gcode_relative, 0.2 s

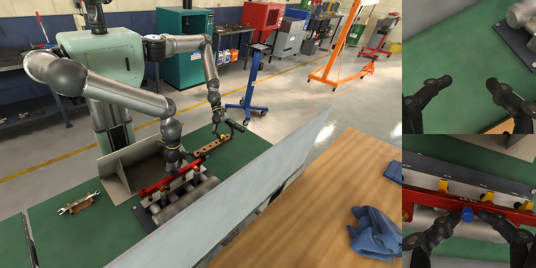R 516 50 164, -3 8 -100, -35 93 9, 22, tips 0 -21 145, 23 99 133, 0 19 146, -23 102 129. L 476 408 142, 71 -22 -67, -48 -85 -23, 44, tips 0 32 145, 23 -99 132, 0 -30 147, -23 -103 129. Base. Camera 1022 -284 833, -58 54 -61, 65 76 5

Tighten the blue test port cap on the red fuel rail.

T1 G91 G1 X-0.3 Y0.1 Z-0.1 A-0.1 B0.1 C22.2 S21.9
T1 M100 (index) 0.0 3.3 -2.5
T2 G91 G1 X0.0 Y0.0 Z0.0 A0.0 B0.0 C0.0 S44.1
